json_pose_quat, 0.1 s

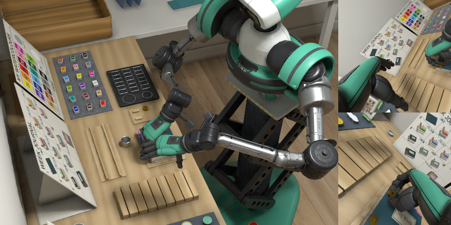R 456 -61 53, 0 -1 -100, 99 -11 0, 14, tips 14 32 124, 23 62 125, 6 60 123, -10 43 56, -22 42 50. L 539 90 206, 12 -19 -98, -56 80 -22, 96, tips 15 12 123, 21 -106 124, 4 -106 125, -13 -107 122, -28 -104 102. Base. Camera 1242 1022 1553, -44 -56 -70, -79 61 1
{"right": {"position": [0.456, -0.061, 0.053], "rotation": [0.002, 0.745, 0.667, -0.003], "gripper": 0.014, "thumb": [0.014, 0.032, 0.124], "index": [0.023, 0.062, 0.125], "middle": [0.006, 0.060, 0.123], "ring": [-0.010, 0.043, 0.056], "little": [-0.022, 0.042, 0.050]}, "left": {"position": [0.539, 0.090, 0.206], "rotation": [0.028, -0.301, 0.947, -0.108], "gripper": 0.096, "thumb": [0.015, 0.012, 0.123], "index": [0.021, -0.106, 0.124], "middle": [0.004, -0.106, 0.125], "ring": [-0.013, -0.107, 0.122], "little": [-0.028, -0.104, 0.102]}, "base": [0.000, 0.000, 0.000]}

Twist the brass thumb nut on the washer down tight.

{"right": {"position": [0.457, -0.061, 0.053], "rotation": [0.002, 0.721, 0.693, -0.003], "gripper": 0.000, "thumb": [0.016, 0.038, 0.122], "index": [0.023, 0.058, 0.124], "middle": [0.006, 0.059, 0.123], "little": [-0.021, 0.042, 0.050]}}
